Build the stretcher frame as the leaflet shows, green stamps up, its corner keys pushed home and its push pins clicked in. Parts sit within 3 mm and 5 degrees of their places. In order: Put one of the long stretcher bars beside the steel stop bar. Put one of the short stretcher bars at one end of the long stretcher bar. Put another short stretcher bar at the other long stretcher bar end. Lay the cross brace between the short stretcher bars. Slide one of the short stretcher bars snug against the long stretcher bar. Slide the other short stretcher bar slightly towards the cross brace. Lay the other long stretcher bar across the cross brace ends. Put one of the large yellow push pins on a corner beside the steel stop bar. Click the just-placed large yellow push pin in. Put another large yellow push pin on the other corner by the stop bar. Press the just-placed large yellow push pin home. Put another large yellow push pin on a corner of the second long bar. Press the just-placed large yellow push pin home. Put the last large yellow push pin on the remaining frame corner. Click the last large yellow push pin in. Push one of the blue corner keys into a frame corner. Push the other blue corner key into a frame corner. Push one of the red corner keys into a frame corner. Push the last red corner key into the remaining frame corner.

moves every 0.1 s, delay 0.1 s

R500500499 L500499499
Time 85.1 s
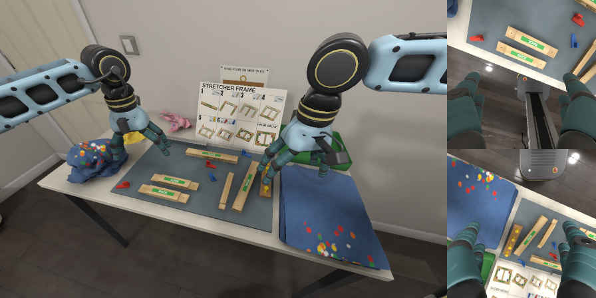C541 R538568310500600500401500486111t519434631i519566631m481566631r481434631e602508268 L442575335500600500599500514112t519566631i519434631m481434631r481566631e398532274

B501502499
B505508497
R499499499 L499500499 B510516494
B516524491
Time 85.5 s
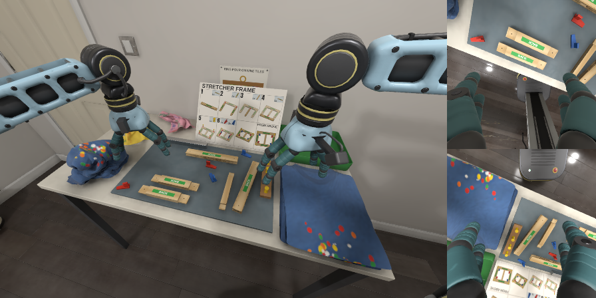C541 R537568310500600500401500486111t519434631i519566631m481566631r481434631e601508268 L441574335500600500599500514112t519566631i519434631m481434631r481566631e397532274

B520532488
B524538485
B528544483
B532548481
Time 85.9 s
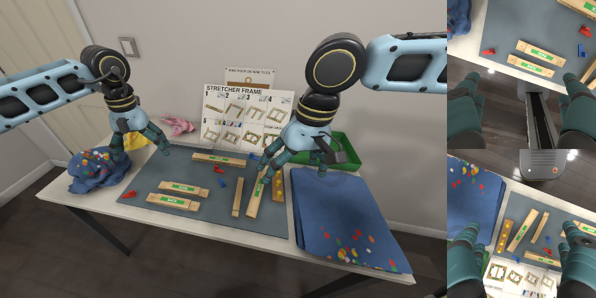C541 R537568310500600500401500486111t519434631i519566631m481566631r481434631e603508268 L441575335500600500599500514112t519566631i519434631m481434631r481566631e400532272

B534552479
B536555478
B537557478
B537557478
